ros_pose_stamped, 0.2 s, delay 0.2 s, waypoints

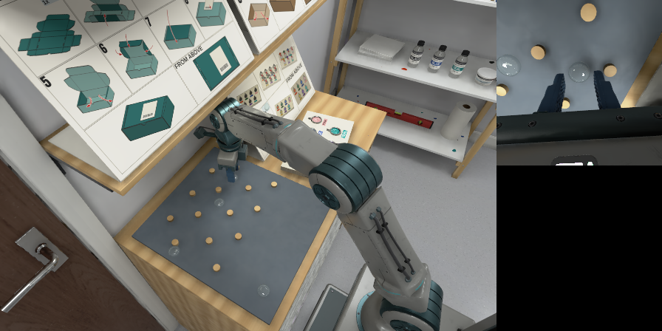R 608 -86 40, 0 1 -100, 38 -93 -1, 37. Base. Camera 219 368 763, 38 -53 -76, -83 -56 -4
pose: {position: {x: 0.6084, y: -0.0857, z: 0.0403}, orientation: {x: -0.981, y: -0.193, z: -0.001, w: 0.003}}
gripper: {position: 0.0373}
base: {forward: 0.0000, left: 0.0000, turn_left: 0.000}

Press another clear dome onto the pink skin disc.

pose: {position: {x: 0.6098, y: -0.0853, z: 0.0252}, orientation: {x: -0.982, y: -0.188, z: 0.002, w: 0.004}}
base: {forward: 0.0001, left: 0.0001, turn_left: 0.001}
